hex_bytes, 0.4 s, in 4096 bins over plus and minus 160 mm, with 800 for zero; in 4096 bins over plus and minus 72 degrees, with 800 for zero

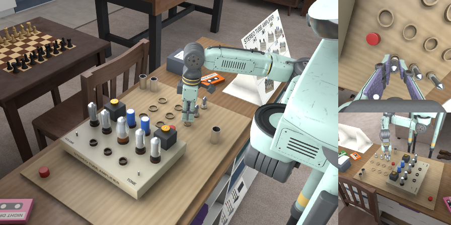R 98 725 898, 0 100 0, 12 0 99, 19. Base. Camera 785, 2 62 78, 100 -4 0

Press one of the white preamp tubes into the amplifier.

8E36A2462800800800EC6800800800
